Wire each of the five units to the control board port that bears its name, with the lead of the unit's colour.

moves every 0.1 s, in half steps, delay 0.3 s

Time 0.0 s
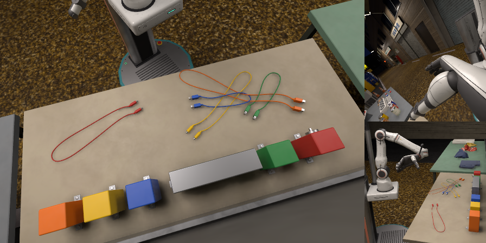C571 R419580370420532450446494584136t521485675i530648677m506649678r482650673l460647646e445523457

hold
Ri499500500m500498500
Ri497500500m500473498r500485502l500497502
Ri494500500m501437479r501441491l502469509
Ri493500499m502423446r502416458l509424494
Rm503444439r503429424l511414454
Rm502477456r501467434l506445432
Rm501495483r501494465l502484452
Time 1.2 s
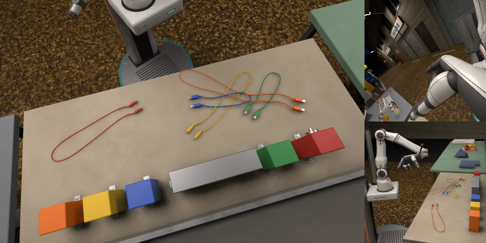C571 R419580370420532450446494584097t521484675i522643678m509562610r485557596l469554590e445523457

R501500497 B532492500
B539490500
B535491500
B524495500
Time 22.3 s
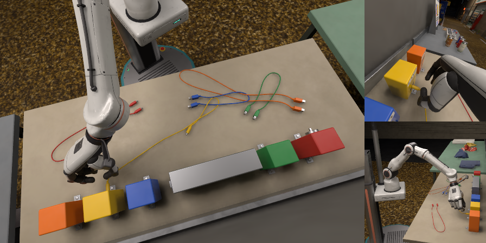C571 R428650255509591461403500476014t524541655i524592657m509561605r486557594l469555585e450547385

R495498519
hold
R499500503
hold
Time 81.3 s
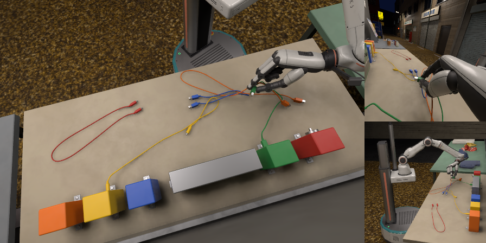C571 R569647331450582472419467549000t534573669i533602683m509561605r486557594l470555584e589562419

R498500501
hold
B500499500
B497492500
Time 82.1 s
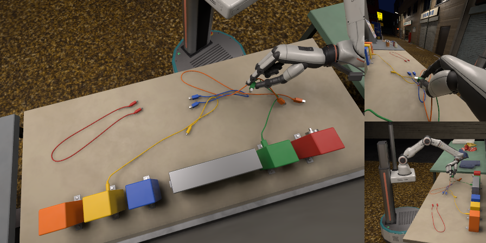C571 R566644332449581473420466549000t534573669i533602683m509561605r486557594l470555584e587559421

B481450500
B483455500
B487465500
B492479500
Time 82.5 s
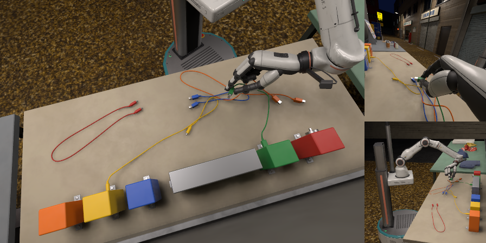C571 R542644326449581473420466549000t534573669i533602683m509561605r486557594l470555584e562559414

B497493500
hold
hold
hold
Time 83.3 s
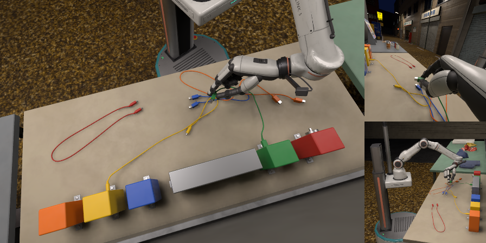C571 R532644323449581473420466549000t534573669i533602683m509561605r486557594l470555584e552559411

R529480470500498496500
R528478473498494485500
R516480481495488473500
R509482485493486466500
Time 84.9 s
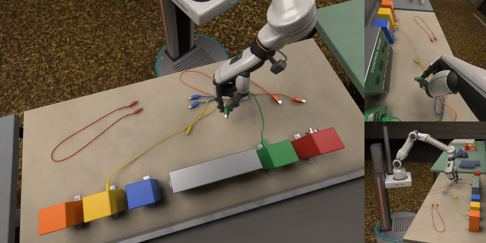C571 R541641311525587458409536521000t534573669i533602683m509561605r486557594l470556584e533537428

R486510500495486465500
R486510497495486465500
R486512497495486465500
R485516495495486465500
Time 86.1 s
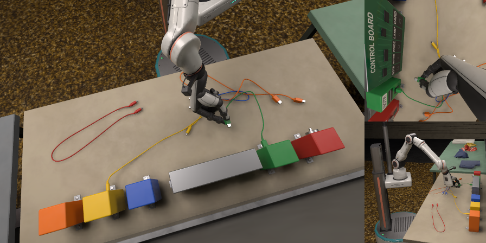C571 R537649305588537472459591491000t534573669i533602683m509561605r486557594l470556584e510543419

hold
R501498502
hold
hold
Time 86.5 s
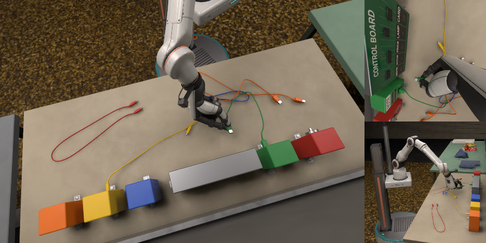C571 R538651301590535473461592490000t534573669i533602683m509561605r486557594l470556584e509547415

hold
hold
R502498503
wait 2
R499496503
hold
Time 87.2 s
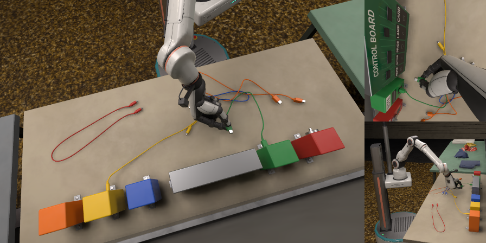C571 R538651301589535472461592490000t534573669i533602683m509561605r486557594l470556584e510547415

R500502496
R500510481504500500500
R500518462513500499500
R501520445520502497500
R505518443518502498500
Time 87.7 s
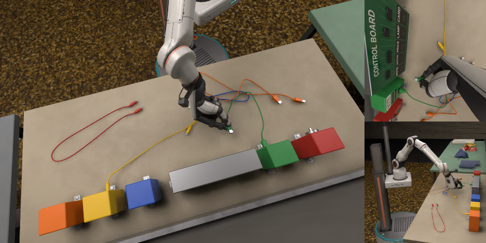C571 R538652300589535472461592490000t534573669i533602683m509561605r486557594l470556584e509549413

R508510448512500500500
R508500460506500499500
R508496471
R507496484
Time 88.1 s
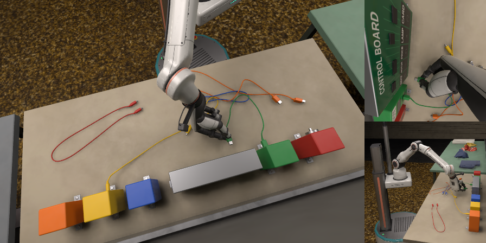C571 R539656289590538477462592503000t534573669i533602683m509561605r486557594l470556584e509563401

hold
R500498500
hold
hold
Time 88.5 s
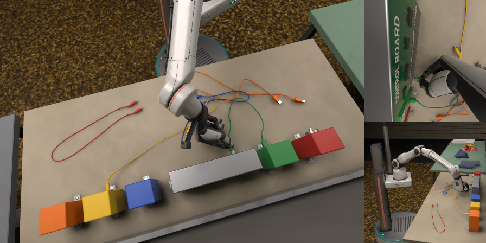C571 R540656283590538478462592505000t534573669i533602683m509561605r486557594l470556584e509569398

hold
R502496499498502501500
R502496496496504500500
R504496495
R501498494499502498500
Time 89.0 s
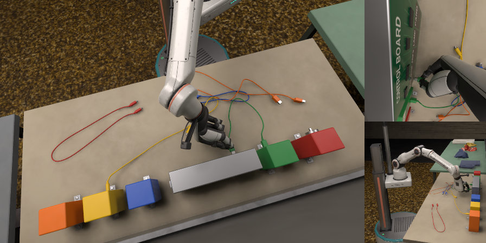C571 R540656283590538477462593504000t534573669i533602683m509561605r486557594l470556584e509568398

R499498494502502492500
R496500498503500486500
R500498500501500497500
R504496502496500512500
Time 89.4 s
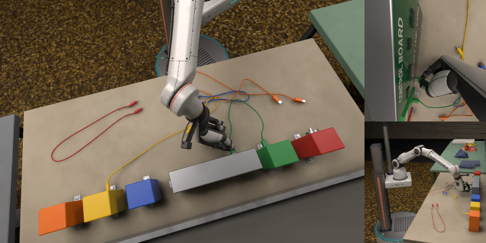C571 R541656281590536475464593504000t534573669i533602683m509561605r486557594l470556584e509570397

R508492502494500520500
R507494503494500518500
R503496501499500503500
R499498498503500489500
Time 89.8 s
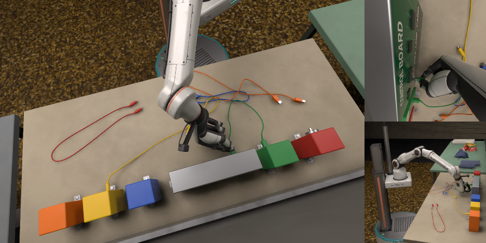C571 R541656280589537475462593503000t534573669i533602683m509561605r486557594l470556584e510568398

hold
hold
hold
hold
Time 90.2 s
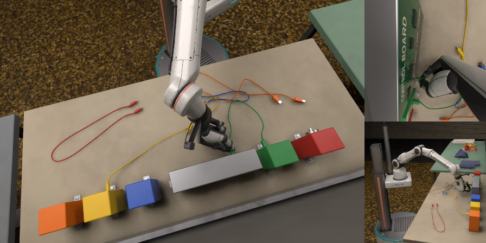C571 R541656280589539475461592503000t534573669i532602683m509561605r486557594l470556584e510569398

R498498497504496491500
R496500493507494484500
R499500494499498491500
R505498497490502504500
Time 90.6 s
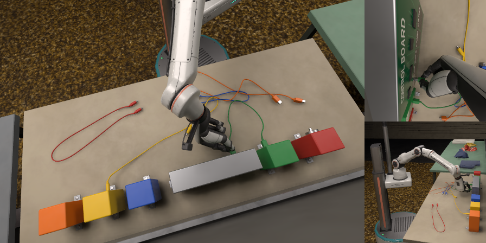C571 R541656280590537475463593504000t534573669i532602683m509561605r486557594l470556584e509571397

R512494500491506515500
R513492499495508519500
R511492495502504511500
R505494492506498499500
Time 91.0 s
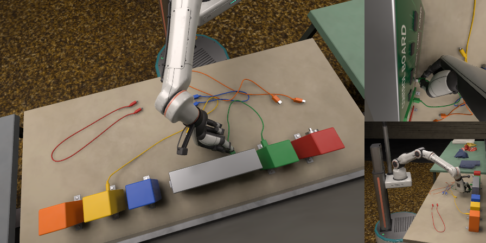C571 R540657279590535475465593503000t532574669i532602683m509561605r486557594l470556584e509570397

R502498492503496493500
R503498493497496492500
R503500498
hold
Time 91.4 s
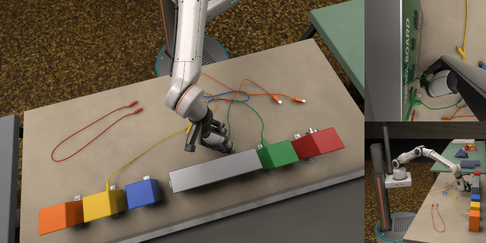C571 R541656278588541474459591506000t532574669i532603683m509561605r486557594l470556584e511571397

hold
R504496500502506499500
R504496500506510501500
R507494500503510508500
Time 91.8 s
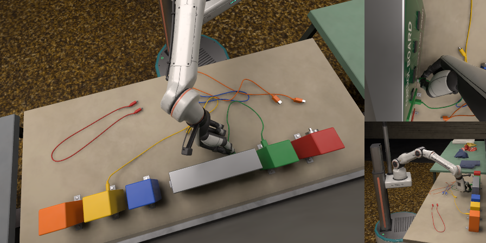C571 R541656278589538475462592505000t532574669i532603683m509561605r486557594l470556584e510573396

R510494501498508513500
R507496500496502505500
R502500499493496493500
R494504494498492482500
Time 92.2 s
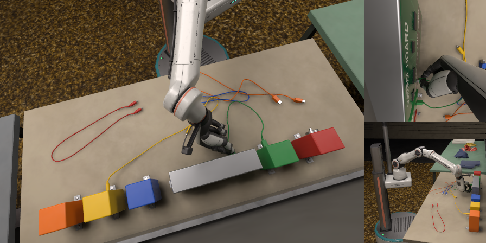C571 R541656278586542470459591510000t532574669i533603683m509561605r486557594l470556584e512569397

R495500491506490480500
R500496493509494492500
R505494497506500506500
R509494499498504508500
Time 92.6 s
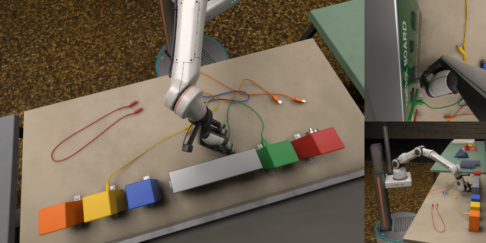C571 R541656277589536473465593508000t532574669i532603683m509561605r486557594l470556584e509575395

R507496500493504504500
R504498500494502501500
hold
hold
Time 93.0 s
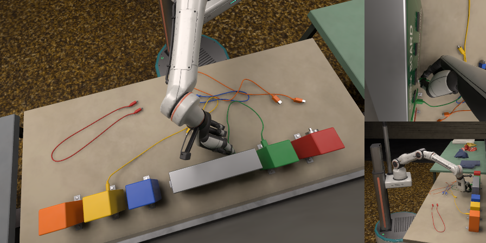C571 R541656277588539473463592511000t532574669i532603683m509561605r486557594l470556584e510574395

Rt508481507i500507500
Rt510463511i498509499
Rt509459510i496509499
R504494500t509461508i498509499
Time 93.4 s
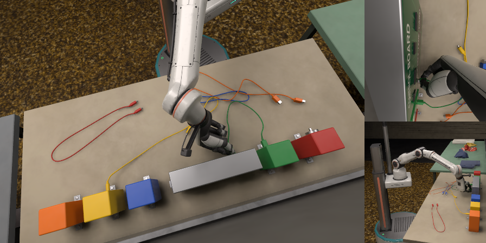C571 R541656277588539472463592510000t532574669i532603683m509561605r486557594l470556584e510573396

Rt509467505i501503499
Rt510473504i502500500
Rt511482502i503498500
Rt512492499i501498500
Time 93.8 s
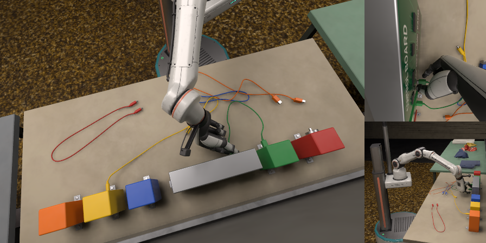C571 R540658277588539472462592511014t534552678i529613682m509561605r486557594l470556584e510573396

Rt513495498i500499500
Rt514496498
Rt514502497
Rt513509495
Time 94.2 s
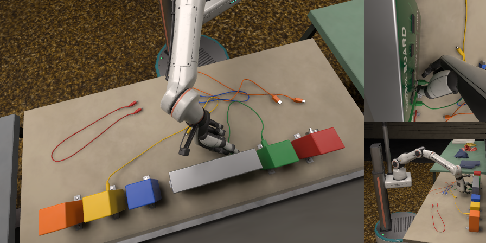C571 R540657278588539472463592510012t534553677i532611682m509561605r486557594l470556584e510573396

R503496493t513514494
R492500495
R477500498
R466494498
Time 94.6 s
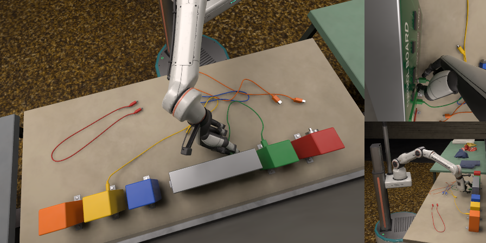C571 R541656278588538472463592509009t536557674i532612682m509561605r486557594l470556584e510573396

R464488499t506501499
R475490501t502500500
Rt498500500
Rt494500501
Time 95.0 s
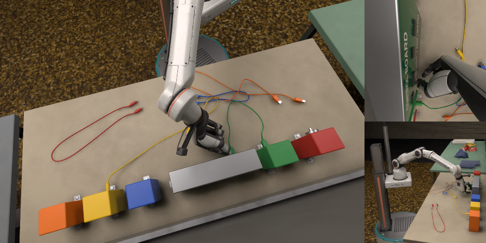C571 R536655277588538472463592509000t545570669i532612682m509561605r486557594l470556584e508573396

Rt491501501i499502499
Rt492500500i499508498
Ri499508498
Rt498500500i499506498
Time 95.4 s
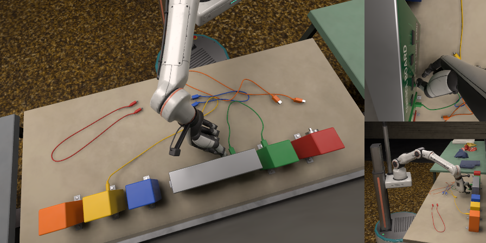C571 R534655277588538472463592510000t542570669i532612682m509561605r486557594l470556584e507574396

Ri499501498
Ri500499498
Ri500497499
hold
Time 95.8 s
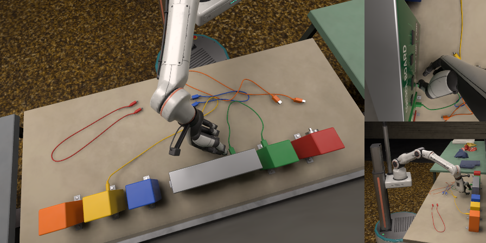C571 R534655277588538472463592510000t536570669i530619680m509561605r486557594l470556584e507574396

hold
R500484504499498506500t492469504i491496500
R502472503496498512500t489463496i491491490
R508470505492498521500t489468485i494489486
R511482507490496530500t494484483i501489480
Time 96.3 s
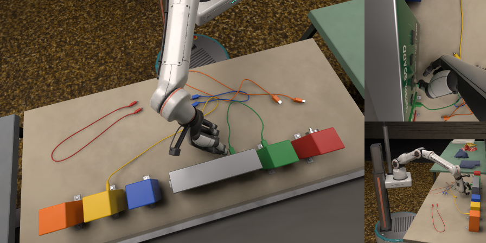C571 R534654277588540472461592509003t534565671i528616678m509561605r486557594l470556584e507573396

R514488508488494533500t497495489i502490487
R515496509488494533500t500504497i502490493
R514498508488496533500t501508499i501490498
R514500508489496535500t501507500i501495500
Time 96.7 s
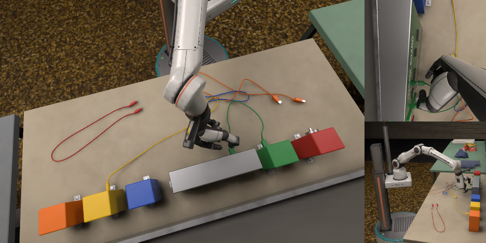C571 R535651278579554471444583501027t524533655i523600658m509561605r486557594l470556584e513563401

R512500509489496535500t500505500i500496500
R512502509488496533500t500501500
R512502509488496533500t500501500
R513504506487496536500t500499499i500498499r500500499
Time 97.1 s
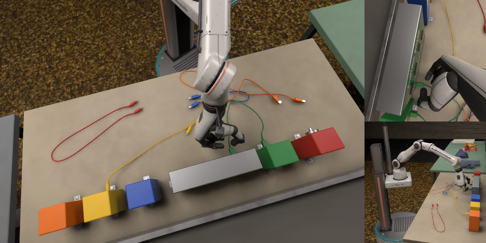C571 R537652279564570468425566491015t524541655i525592657m509561605r486557594l470556584e521556406

R513504506489496535500t501505498i502492497m500500497r500501497l500500498
R511506507488496533500t500501499i500498499m500501500r500500499l501500500
R511506507488498533500t500501501i499501501r500500501l500500501
R511508507486498534500
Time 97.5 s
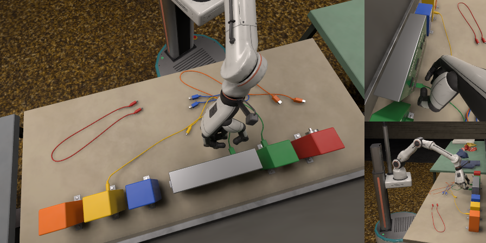C571 R539653280547581464412543483012t524542654i525589656m509561604r486557593l470556584e527552409

R510510505486496534500t500499501i500502501m500500501
R508512505488496533500i500501500
R505516504489498528500
R505522504490498522500
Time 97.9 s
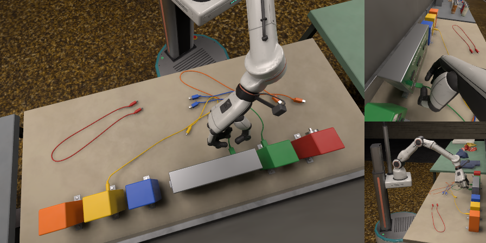C571 R540656280527586457404518477012t524543655i525590657m509562605r486557594l469555585e534551411

R501528502494500513500
R499530503
R498524501
R499516503500500500500
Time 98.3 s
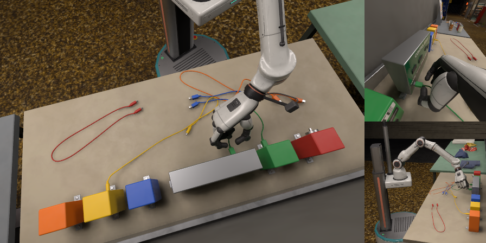C571 R541660280514587452403501474012t524543655i525591657m509562605r486557594l469555585e538553410

hold
R499500503
R498498501
hold
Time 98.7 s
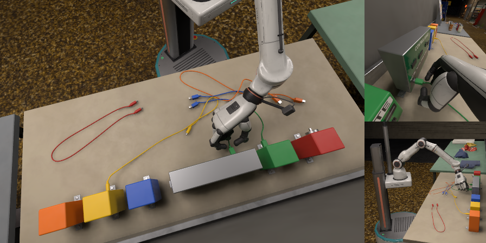C571 R541665280513587452403500474012t524543655i525591657m509562605r486557594l469555585e539556408

hold
hold
hold
R498498501
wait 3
Rt500505500i500495500
hold
Rt500505500i500495500
Ri501495500
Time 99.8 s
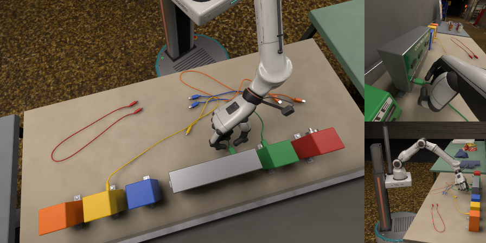C571 R541665280513587452403500474012t524543655i525590657m509562605r486557594l469555585e539556408

Rt500502500i501495500
Rt500502500i501494500
Rt500503500i500494500
Rt500504500i500494500
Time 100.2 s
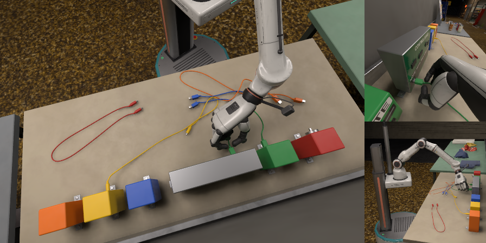C571 R541665280513587452403500474003t524549655i526583657m509562605r486557594l469555585e539556408

Rt500504500i501494500
Rt500499500i500497499
R500498500t501510495i502489494m500500498r500500498l501500498
Rt503520489i504480487m500500495r500500496l501501496
